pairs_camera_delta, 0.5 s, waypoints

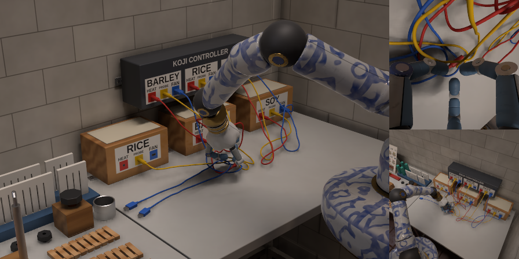R 107 78 1631, 29 59 75, 96 -22 -20, 20, tips 0 -18 133, 15 9 132, -15 9 133. Base. Camera 1548, -1 -92 -38

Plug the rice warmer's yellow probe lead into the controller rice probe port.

position x=+5 y=+1 z=-7 rotation rx=+0.3 ry=+0.9 rz=-0.1 thumb thumb_x=+0 thumb_y=+0 thumb_z=+0 index index_x=+0 index_y=+0 index_z=+0 middle middle_x=+0 middle_y=+0 middle_z=+0 | base forward=+0 left=+0 turn_left=+0.0
